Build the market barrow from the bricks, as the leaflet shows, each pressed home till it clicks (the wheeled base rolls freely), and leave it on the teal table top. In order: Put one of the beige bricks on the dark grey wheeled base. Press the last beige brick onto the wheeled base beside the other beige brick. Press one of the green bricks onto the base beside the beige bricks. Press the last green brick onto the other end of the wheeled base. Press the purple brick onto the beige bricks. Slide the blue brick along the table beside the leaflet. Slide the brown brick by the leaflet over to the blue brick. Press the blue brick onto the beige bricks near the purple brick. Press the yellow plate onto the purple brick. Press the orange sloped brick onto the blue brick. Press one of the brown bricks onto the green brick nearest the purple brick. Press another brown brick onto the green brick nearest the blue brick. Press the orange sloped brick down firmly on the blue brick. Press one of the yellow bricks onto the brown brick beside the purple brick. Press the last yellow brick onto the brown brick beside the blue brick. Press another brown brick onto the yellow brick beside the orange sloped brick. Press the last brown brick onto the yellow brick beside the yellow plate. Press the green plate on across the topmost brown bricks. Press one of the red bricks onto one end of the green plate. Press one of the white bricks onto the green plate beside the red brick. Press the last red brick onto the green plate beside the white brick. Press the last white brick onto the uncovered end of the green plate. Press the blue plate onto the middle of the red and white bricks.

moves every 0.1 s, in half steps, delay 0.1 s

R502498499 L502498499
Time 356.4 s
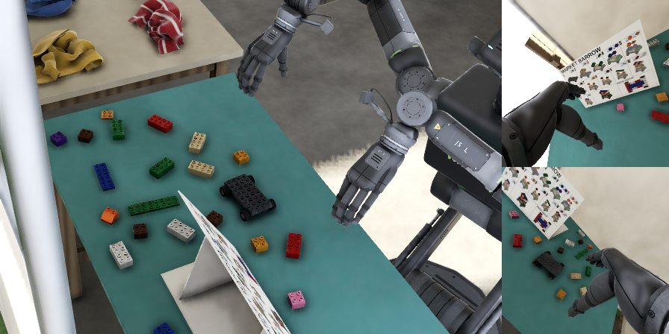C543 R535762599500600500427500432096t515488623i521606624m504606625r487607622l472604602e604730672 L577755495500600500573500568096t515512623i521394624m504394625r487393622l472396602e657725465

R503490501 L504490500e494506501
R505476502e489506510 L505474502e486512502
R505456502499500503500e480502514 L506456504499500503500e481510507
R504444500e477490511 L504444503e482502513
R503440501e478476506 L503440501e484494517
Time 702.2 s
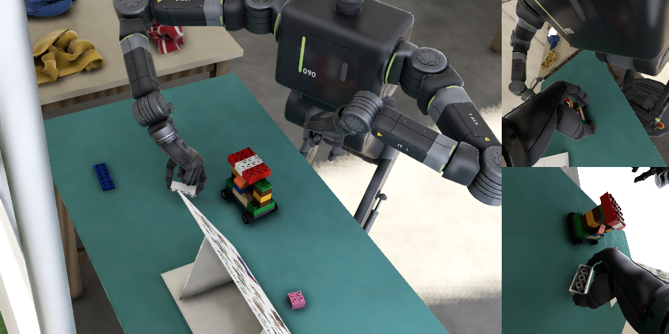C543 R487824567491592463597500476039t515510625i515583625m507545563r490542556l478542551e450751657 L571785567500600500556500417044t515483624i523424626m507423625r490460566l479460559e650747510

R484510532448500512500
R485508525459500511500
R488510517467500509500
R492520511481500507500
R495528504
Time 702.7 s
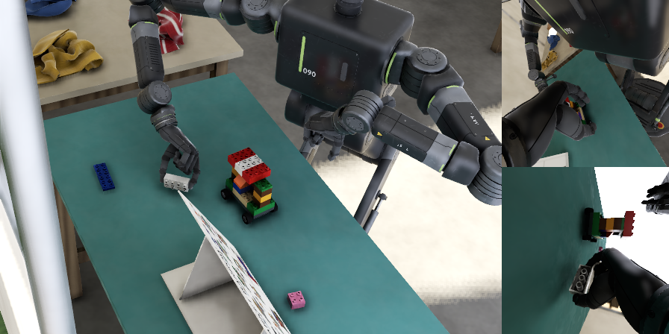C543 R483825573482568429597499475039t515510624i515583625m507545563r490543556l478542551e455752677 L571785567500600500556500417044t515483624i523424626m507423625r490460566l479460559e650747510

R501524497e504524498
R502518499
hold
hold
hold
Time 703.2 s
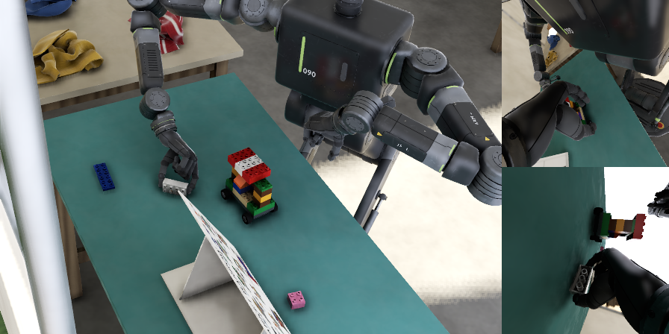C543 R482831574481565427597500475039t515510624i515583625m507545563r490543556l478542551e456756678 L571785567500600500556500417044t515483624i523424626m507423625r490460566l479460559e650746510

hold
R501500497
R503500496
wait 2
Rt502522497i502479497
Rt501510499i501490499
Rt500499500i500501500
hold
Rt500499500i500502500
Rt500499500i500502500
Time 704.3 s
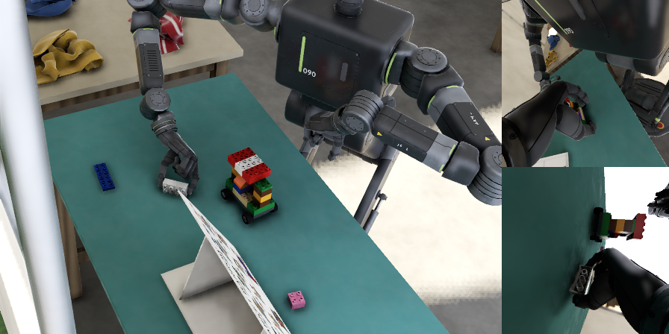C543 R482831574481565427597500475043t514507624i515585625m507545563r490543556l478542551e456756677 L571785567500600500556500417044t515483624i523424626m507423625r490460566l479460559e650746510

Rt500497500i500503500
Rt500492500i500508500m500499505r500498503l500500502
Ri500508500m500498507r500498506l500499503
Rm500498507r500498506
Rm500500506r500500502l501498505
Rm500501504r500500502
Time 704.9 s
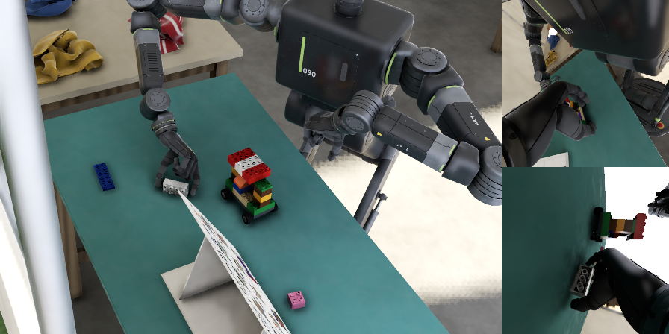C543 R482831574481565427597500475053t514500624i515594625m507543570r490540562l478541554e456756677 L571785567500600500556500417044t515483624i523424626m507423625r490460566l479460559e650746510

Rm500501503r500500502l500500503
Rr500499503l500500502
Rr500500502
Rr500500502
R502496499
R502486499
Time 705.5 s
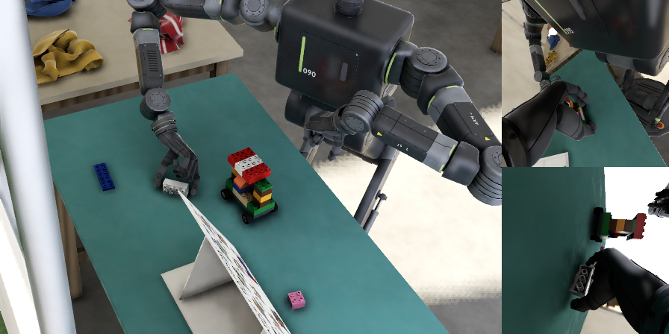C543 R482831574481565427597500475054t514499624i515594625m507544574r490540565l478539559e456756677 L571785567500600500556500417044t515483624i523424626m507423625r490460566l479460559e650746510

R502470499t500501500i500499500
R501454497507498497500
R500446496520498495500
R499446494531500492500
R498462492548502488500
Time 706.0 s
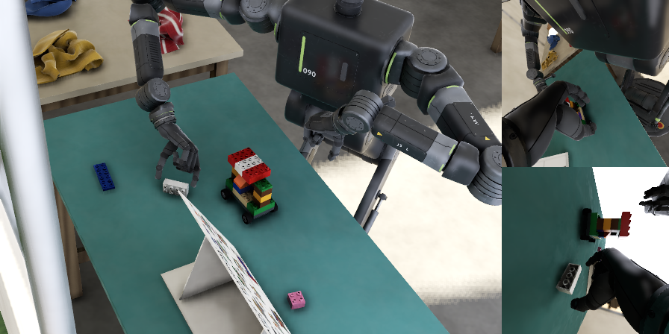C543 R483822573484572432597500476053t515500624i515593625m507544574r490540566l478539559e456752678 L571785567500600500556500417044t515483624i523424626m507423625r490460566l479460559e650746510

R497478490559502485500
R497490488566502484500
R497496488567500483500
R498500487567500483500
R498500487567500483500
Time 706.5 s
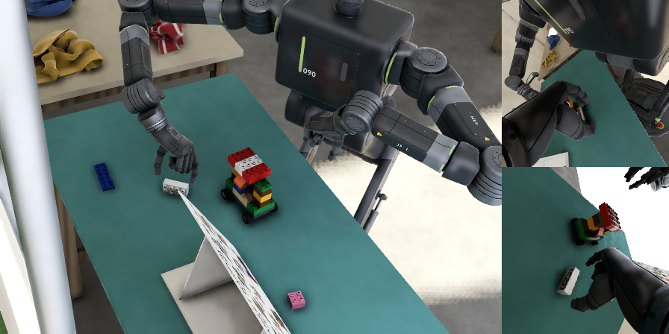C543 R482819573495597477597500475053t515500624i515593625m507544574r490540566l478539559e451753663 L571785567500600500556500417044t515483624i523424626m507423625r490460566l479460559e650746510

R498504487566500484500
R498506487566500484500
R501506488566500486500
R499506489566500486500
R500508491564500485500
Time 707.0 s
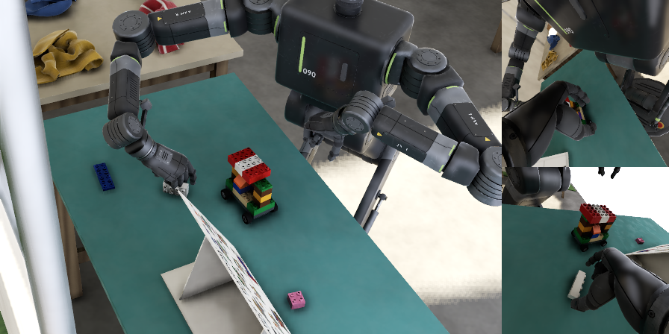C543 R482820572509594533597500475053t515500624i515593625m507544574r490540566l478539559e452758636 L571785567500600500556500417044t515483624i523424626m507423625r490460566l479460559e650746510

R498508492556500487500
R500506496546498489500
R501502497534500493500
R502502499518500496500
hold
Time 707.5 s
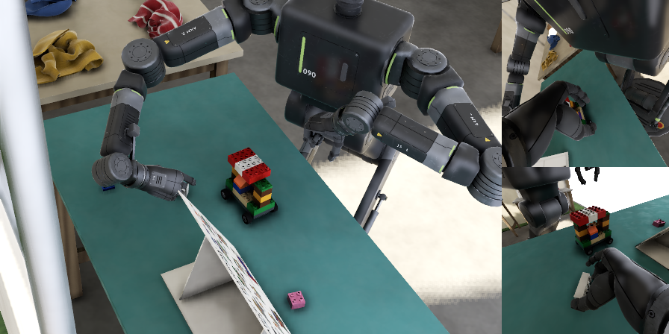C543 R482821571518572567597500475053t515500624i515593625m507544574r490540566l478539559e459764614 L571785566500600500556500417044t515483624i523424626m507423625r490460566l479460559e650746510

hold
R501498502
hold
hold
R499498503
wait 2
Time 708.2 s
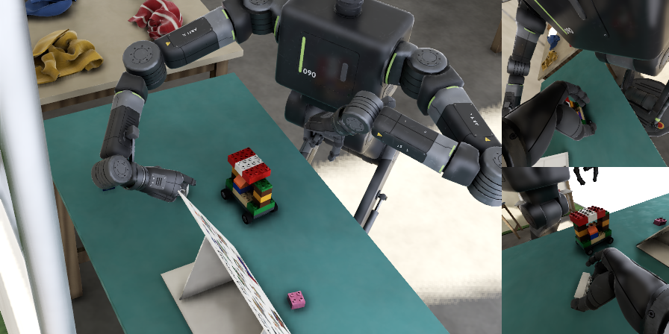C543 R482822571518571568597500475053t514500624i515593625m507544574r490540566l478539559e460765613 L571785566500600500556500417044t515483624i523424626m507423625r490460566l479460559e650746510

hold
R501508502502500499500
R501518502
R501532502
R501536502
R501532502
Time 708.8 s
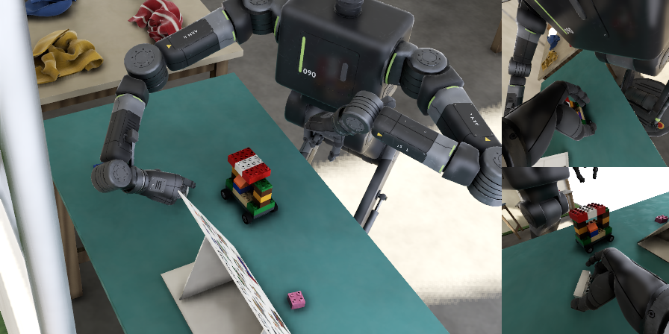C543 R482825571518570569597500475053t514500624i515593625m507544574r490540566l478539559e462767612 L571785566500600500556500417044t515483624i523424626m507423625r490460566l479460559e650746510

R501524502t500503500i500497500
Rt500505500i500495500e504498494
Rt500505500i500495500
Rt500505500i500495500
R503498501t500505500i500495500
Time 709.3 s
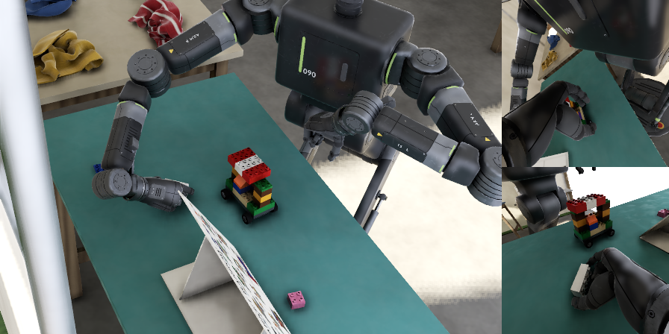C543 R481830572518570569597500475046t515505624i515588625m507544574r490540566l478539559e463769610 L571785566500600500556500417044t515483624i523424626m507423625r490460566l479460559e650746510

Rt500504500i500495500
Rt500504500i500495500
hold
Rt501512500i501488500m500500498r500501498l501500499
Rt502520498i502480498m500500497r500500497l501500497
R501496502t502523497i502479497m500500497r500500497
R501482502t501523497i502478497m500500497r500500497l501500497
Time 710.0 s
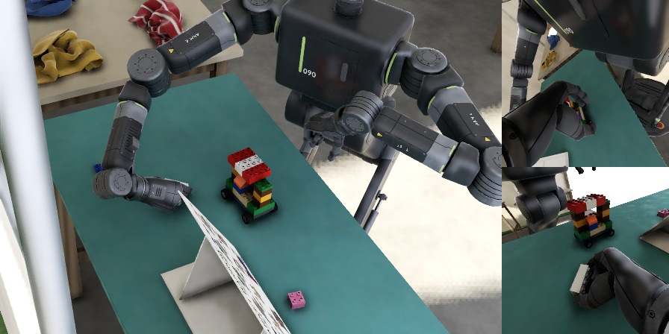C543 R482830572518571569597500475039t515510624i515583626m507544571r490540564l479539557e463769610 L571785566500600500556500417044t515483624i523424626m507423625r490460566l479460559e650746510

R501464502496500502500m500500497r500500497
R500450504478500506500m500500497r500500497l500500498
R502448508459500511500m500500497r500500497l500500498
R503462512443500514500
R504482513436500515500m500500497r500501498l500501498
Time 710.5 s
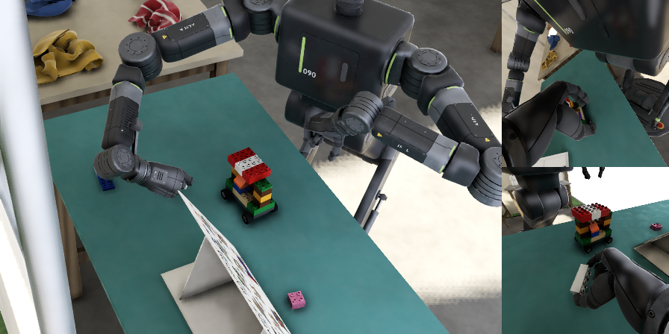C543 R482822572514583554597500475038t514510624i515583625m507544567r490540559l479540554e457763619 L571785566500600500556500417044t515483624i523424626m507423625r490460566l479460559e650746510

R504496513434500516500e471476611
R504502513434500516500e480480611
R505506515434500516500m500501498r500501498l500501499e489484612
R505508515434500516500
R505508515434500516500
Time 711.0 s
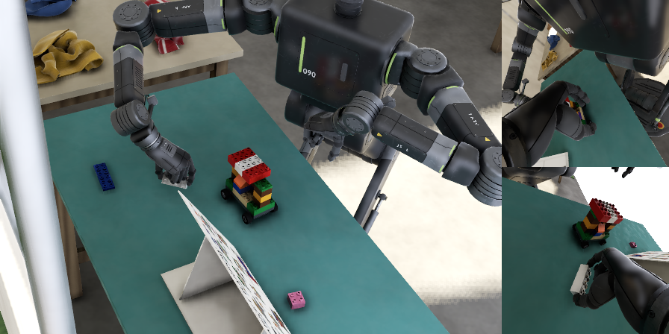C543 R482823573500600501597501475039t514510624i515583625m507544563r490541557l478541552e451757646 L571785566500600500556500417044t515483624i523424626m507423625r490460566l479460559e650747510

R504510513434500516500t502523497r499502499
R504512513432500515500
R506514513434500514500
R505514511438500514500
R504516509446500513500
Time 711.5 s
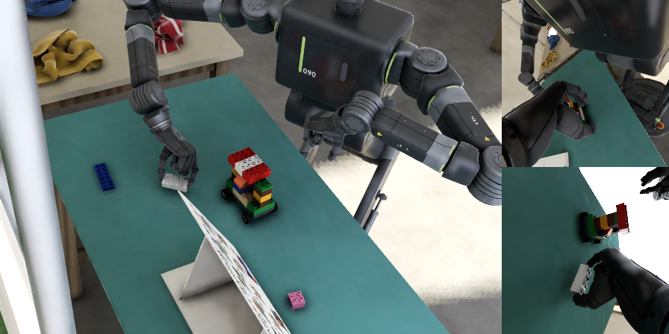C543 R482825574488587452597500475039t515510624i515583625m507545563r490543556l478541551e454755671 L571785567500600500556500417044t515483624i523424626m507423625r490460566l479460559e650747510

R500522504465502510500
R498528501
R499526498
R501518497
R502510499
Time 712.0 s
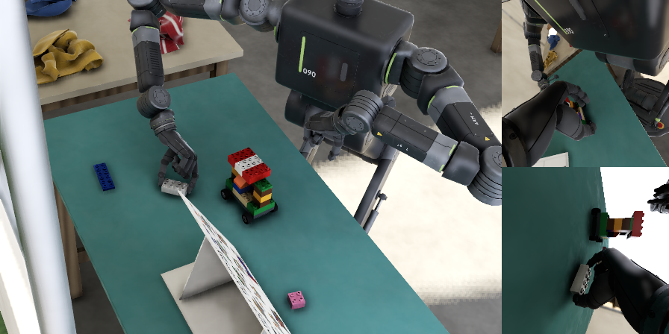C543 R482831574482571432597500474039t515510624i515583625m507545563r490543556l478541551e456756677 L571785567500600500556500417044t515483624i523424626m507423625r490460566l479460559e650747510

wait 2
Rt501517498i501483498
Rt500506500i500494500
Rt500499500i500501500
Rt500499500i500501500
R502498499t500498500i500502500
Rt500498500i500502500
R502496499t501495500i501506500m500500502r500499501l500499501
R500494500t501492500i501509500m500499506r500499502l500499504
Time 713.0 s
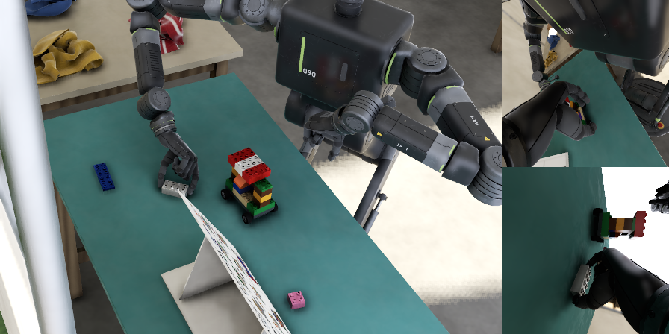C543 R482831574482571432597500475043t514507624i514585625m507545563r490543556l478541551e456757677 L571785567500600500556500417044t515483624i523424626m507423625r490460566l479460559e650747510

R500480500r500498506l500499503
R502464499i500503500m500500506r500499504l501499506
R502454499t500499500m500500506r500499507
R502456499l501499504
R502470499r500499503
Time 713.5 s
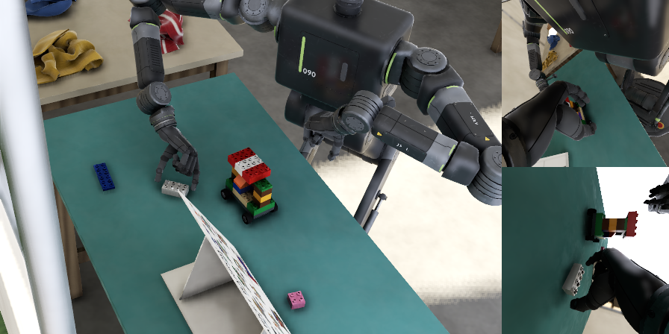C543 R482827574482571432597500475055t515499624i515594626m507544570r490541561l478540557e456754678 L571785567500600500556500417044t515483624i523424626m507423625r490460566l479460559e650747510

Rr500500501
hold
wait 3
R501498497
hold
hold
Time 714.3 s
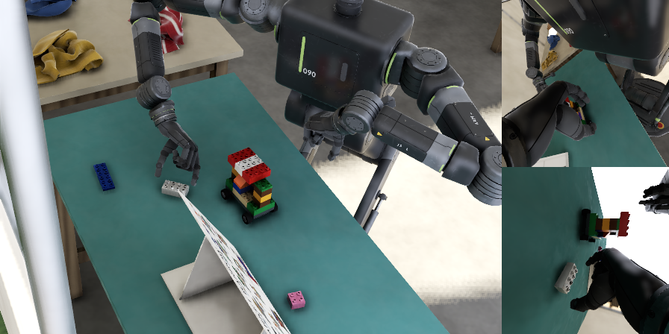C543 R482822574482571432597500475055t515499624i515594626m507544574r490540566l479539559e456752679 L571785567500600500556500417044t515483624i523424626m507423625r490460566l479460559e650747510

R502498499
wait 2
Ri500501500m500500501
Rt500497500i502504500m499501512
Rt500493500i505508500m498514535
Rt500490499i506508499m499536546
Rt500492499i506506499m501557536
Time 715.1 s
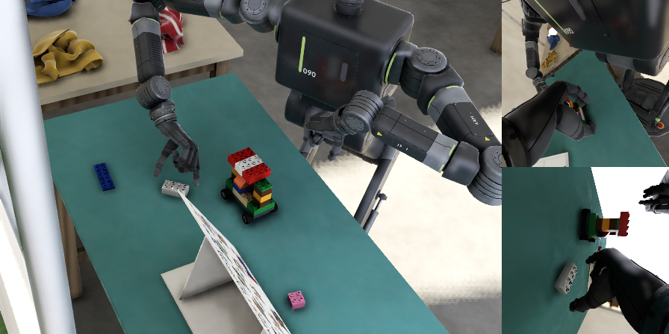C543 R482822574482571432597500475062t515496625i517599626m505545590r490540566l479539559e456752679 L571785567500600500556500417044t515483624i523424626m507423625r490460566l479460559e650747510

Ri504503499m502541516
Rm501526502
Rm500511499
hold
hold
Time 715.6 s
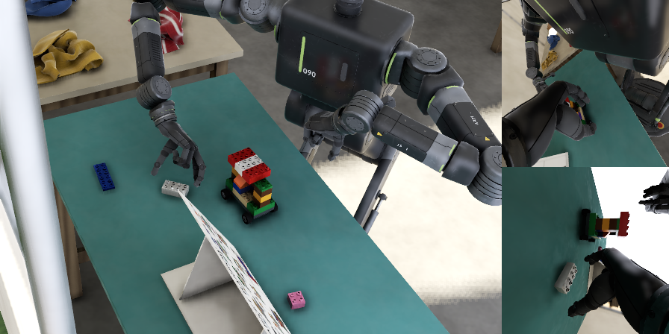C543 R482822574482571432597500475096t515488623i523603625m506604626r490540566l479539559e456752679 L571785567500600500556500417044t515483624i523424626m507423625r490460566l479460559e650747510

hold
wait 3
R501496497513498496500t500511502i500496500m500495500
R500492496529498491500i500491500m500490500
R498490492543500488500t500509501i500492500m500489500
R497490490550502489500t500505500m500496500
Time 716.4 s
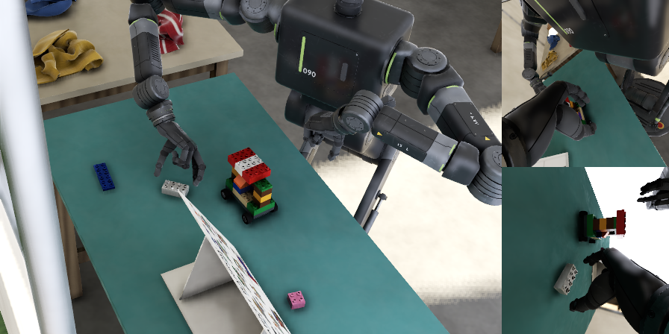C543 R483822574486579441597499476084t515497625i523595627m506598626r490540566l479539559e456753677 L571785567500600500556500417044t515483624i523424626m507423625r490460566l479460559e650747510

R498490487554502487500m500496500
R497490490556500487500t500507501i500499500m500496500
R497490490554500487500t499500500i500500499m500498500
R500490491548500488500t500499500
R501492493540500490500
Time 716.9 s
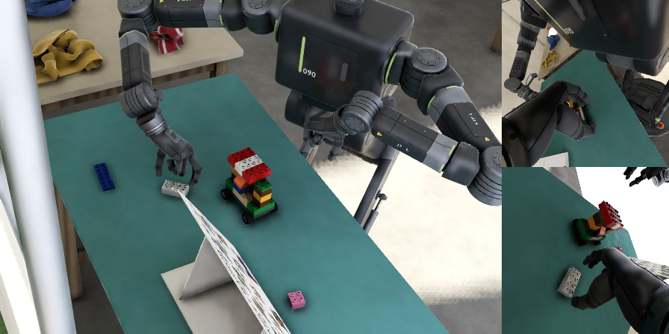C543 R482820573496598482597500475074t515503625i523592625m506593626r490540566l479539559e452757661 L571785567500600500556500417044t515483624i523424626m507423625r490460566l479460559e650747510

R500494496530500492500
R500496496518500496500
R502498499
hold
hold
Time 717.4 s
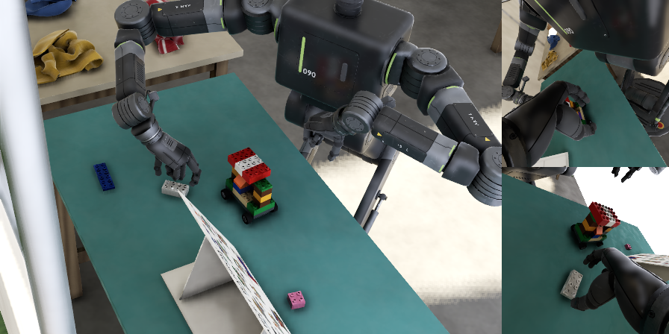C543 R482820573501600500597500475076t515501625i523593625m506593626r490540566l479539559e451759650 L571785567500600500556500417044t515483624i523424626m507423625r490460566l479460559e650747510

hold
R501514502
R501530502501502502500
R501542502e502508495
R501540502
R500532500
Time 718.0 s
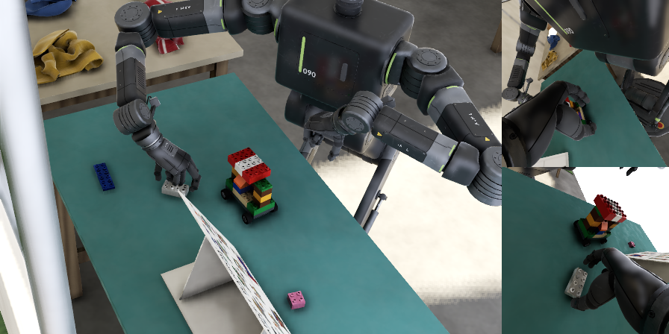C543 R482826573500600501597500474076t515501625i523593625m506593626r490540566l479539559e451761650 L571785567500600500556500417044t515483624i523424626m507423625r490460566l479460559e650747510

R503524501
hold
hold
hold
Rt500504500i500493501m500495500
hold
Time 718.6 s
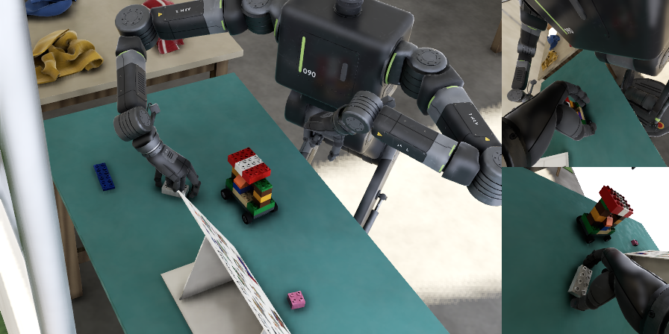C543 R482830573500600500597500474076t515502625i523593625m506593626r490540566l479539559e452762649 L571785567500600500556500417044t515483624i523424626m507423625r490460566l479460559e650746510

Rm500495500
Rt500503500i500497500m500495500
Rt500503500i500497500m500495500
Rt500503500i500497500m500495500
Rt500503500i500496500m500495500
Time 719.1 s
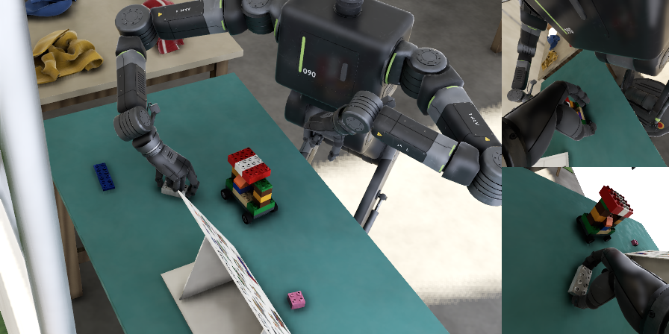C543 R482830573500600500597500474063t515507625i523585626m506585626r490540566l479539559e452762649 L571785567500600500556500417044t515483624i523424626m507423625r490460566l479460559e650746510

Rt500499500m500499500
Rt500503500i500500499m500498500
Rt500514499i500496499m500494498r500500498l500501498
Rt501524498i500492500m500490498r500500497l501500497
Rt501525497i499489499m500488497r500500497l501500497
R500488500t501526497i499487499m500485497r500500497l501501497
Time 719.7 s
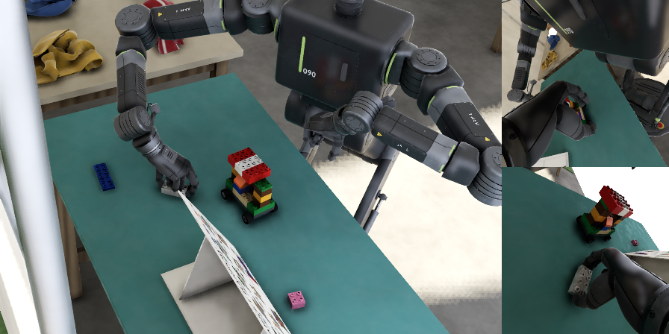C543 R482830573500600500597500474059t515509624i524583626m506582625r490540563l479539557e452762649 L571785567500600500556500417044t515483624i523424626m507423625r490460566l479460559e650746510

R500468500r500500497l501500498
R502438499r500500497l500500498
R503408501t502526496m500486497r500501497l500500498
R506388499500498500500
R512384497500496500500r500501498l500501498e492458497
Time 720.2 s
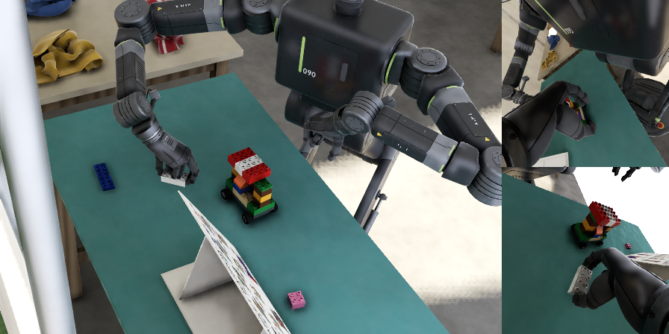C543 R482817573500600500597500474058t515509625i524582625m506582625r490541559l479540554e451759651 L571785567500600500556500417044t515483624i523424626m507423625r490460566l479460559e650746510

R527390492500488500500
R547398486500480500500
R567414479502472499500r500501499l500501499
R579436475502466499500
R586458472500462500500
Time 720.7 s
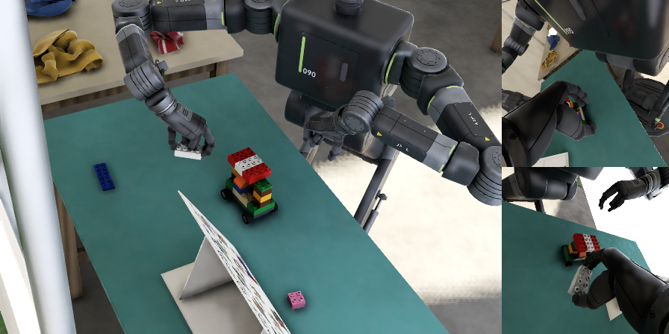C543 R492792570500600500599500489058t516509624i524582625m507582625r490542557l478541552e450751644 L571785567500600500556500417044t515483624i523424626m507423625r490460566l479460559e650747510

R590474470500460500500r499501499
R591486472500460500500e520496404
R589494473500460500500
R589500473499460498500
R589502473499460498500
